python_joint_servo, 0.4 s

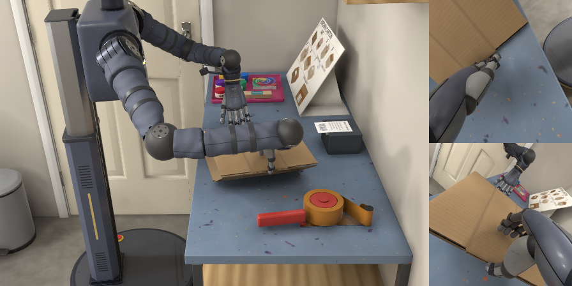R joints 36 62 -27 73 116 -98 -91, 462 -403 125, -2 24 -97, -6 97 24, 62, tips 14 7 124, 21 84 126, 4 85 125, -12 85 122, -28 87 109. L joints 47 31 -64 108 61 -86 -20, 418 79 29, -2 36 -93, -6 93 36, 28, tips 55 -104 75, 27 -141 100, 6 -152 104, -18 -145 97, -40 -123 85. Torso joints 735. Base. Camera 208 -1647 889, 8 87 -49, 99 -11 -4
right.servo_j([0.625, 1.084, -0.469, 1.267, 2.030, -1.718, -1.591])
right.gripper.move(0.062)
right.move_thumb(0.014, 0.007, 0.124)
right.move_index(0.021, 0.084, 0.126)
right.move_middle(0.004, 0.085, 0.125)
right.move_ring(-0.012, 0.085, 0.122)
right.move_little(-0.028, 0.087, 0.109)
left.servo_j([0.820, 0.544, -1.122, 1.892, 1.066, -1.493, -0.357])
left.gripper.move(0.028)
left.move_thumb(0.055, -0.104, 0.075)
left.move_index(0.027, -0.141, 0.100)
left.move_middle(0.006, -0.152, 0.104)
left.move_ring(-0.018, -0.145, 0.097)
left.move_little(-0.040, -0.123, 0.085)
torso.move(0.735)
base.move(0.000, 0.000, 0.000)

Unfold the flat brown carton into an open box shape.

right.servo_j([0.556, 1.163, -0.404, 1.582, 2.105, -1.561, -1.323])
right.gripper.move(0.035)
right.move_thumb(0.016, 0.027, 0.122)
right.move_middle(0.004, 0.084, 0.125)
right.move_little(-0.027, 0.087, 0.109)
left.servo_j([0.850, 0.531, -1.122, 1.826, 1.109, -1.497, -0.460])
left.gripper.move(0.032)
left.move_index(0.026, -0.143, 0.097)
left.move_middle(0.003, -0.160, 0.092)
left.move_little(-0.040, -0.122, 0.086)
